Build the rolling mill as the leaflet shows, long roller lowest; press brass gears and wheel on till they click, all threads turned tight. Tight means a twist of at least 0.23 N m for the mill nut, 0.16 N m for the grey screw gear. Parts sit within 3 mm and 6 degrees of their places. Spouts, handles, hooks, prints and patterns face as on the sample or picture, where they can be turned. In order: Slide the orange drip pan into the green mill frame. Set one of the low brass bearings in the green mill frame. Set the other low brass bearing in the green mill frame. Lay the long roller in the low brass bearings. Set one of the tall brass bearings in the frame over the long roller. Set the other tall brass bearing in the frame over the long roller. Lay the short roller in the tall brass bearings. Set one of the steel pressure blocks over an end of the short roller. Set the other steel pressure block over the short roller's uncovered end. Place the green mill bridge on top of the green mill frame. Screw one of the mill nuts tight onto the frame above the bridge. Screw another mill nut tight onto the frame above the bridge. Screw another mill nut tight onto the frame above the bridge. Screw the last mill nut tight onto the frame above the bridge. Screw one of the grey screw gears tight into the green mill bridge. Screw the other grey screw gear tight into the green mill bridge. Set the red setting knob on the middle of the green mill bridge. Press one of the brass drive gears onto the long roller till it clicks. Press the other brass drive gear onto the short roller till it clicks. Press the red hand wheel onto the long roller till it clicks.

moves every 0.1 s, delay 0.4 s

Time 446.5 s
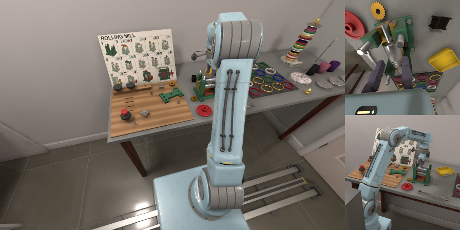C550 R549603411500600500473500596035e536533332

R441510506500466500500
R442515506500466501500
R442521506499466501500
R446525506500467500500
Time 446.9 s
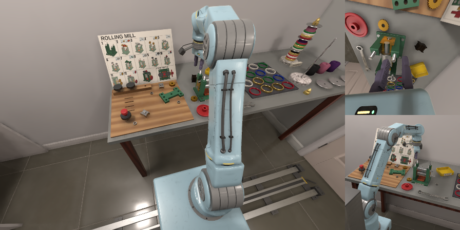C550 R529595413501600499437501578028e530534332

R449530505500467500500
R455533505500469500500
R464534504500476500500
R474531503500483501500
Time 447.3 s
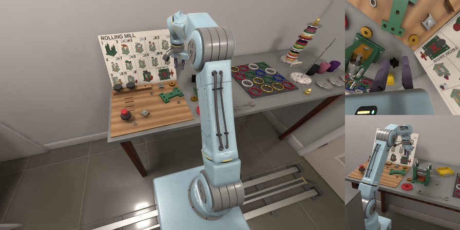C550 R503601416500600499407501536028e522539338

R485524502500490501500
R494516501
R498507500
hold
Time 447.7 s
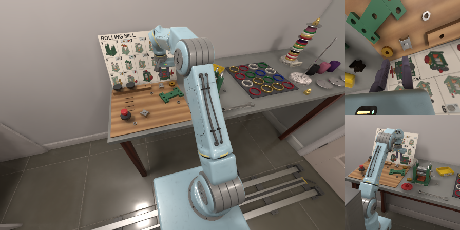C550 R483615418501600499400501491028e514548345

R500500500
hold
R500501500
R501505500501499500500
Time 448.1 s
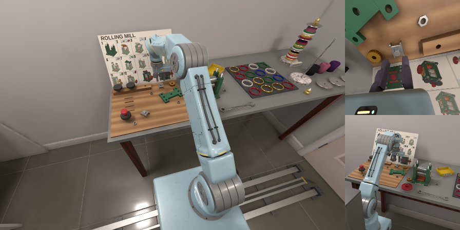C550 R479623419501600499402500482028e512552347

R502510500
R502513500
R502515500
R502512501
R502507501501499500472
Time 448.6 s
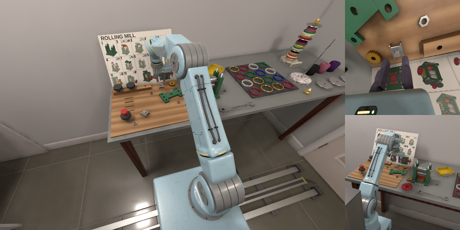C550 R479625419501600500402500481028e512552347

R501504500
R500501500500500500500
hold
hold
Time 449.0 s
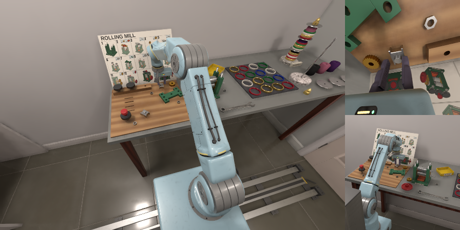C550 R480630419500600500402500481028e512553348

hold
R500499500
R500494500
R502487500
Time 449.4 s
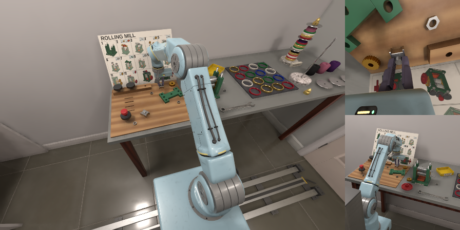C550 R480631419500600500402500481015e512553349

R507479499
R515473498
R527466496
R536461495500499500500
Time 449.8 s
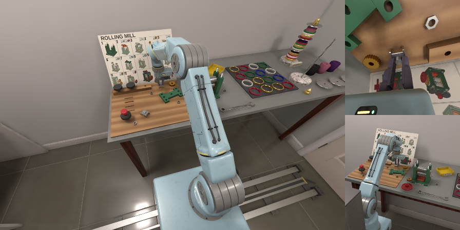C550 R480629419500600500402500481015e512553348

R543459494
R545462494
R548465495499499500500
R549467494
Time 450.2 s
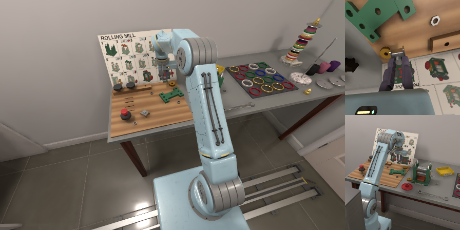C550 R489616418500600500402500481015e516547344

R551470494500499500500
R553472494e526489487
R555477494500499499500
R557482494
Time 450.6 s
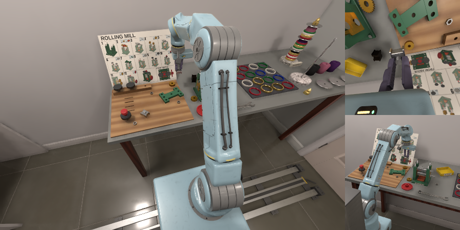C550 R509600415500600500402500479015e527538337

R558488493500499500500
R557496494
R553505494
R541512496
